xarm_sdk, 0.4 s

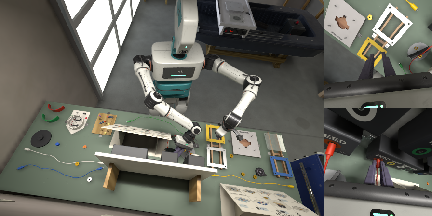R 614 -71 76, 48 -52 -70, -19 -84 50, 13. L 511 242 178, -9 15 -99, 53 -83 -17, 25. Base. Camera 862 -223 1112, -52 10 -85, 10 99 6
right.set_servo_cartesian([613.6, -70.8, 75.7, 144.5, -30.6, 7.2])
right.set_gripper_position(87)
left.set_servo_cartesian([510.7, 242.3, 177.9, -170.1, -0.2, 32.4])
left.set_gripper_position(166)
base.move(0.0, 0.0, 0.0)

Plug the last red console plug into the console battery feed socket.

right.set_servo_cartesian([624.5, -75.0, 74.8, 144.5, -30.6, 7.2])
right.set_gripper_position(0)
left.set_servo_cartesian([510.8, 242.3, 177.9, -170.1, -0.2, 32.4])
base.move(-0.2, 0.0, 0.0)
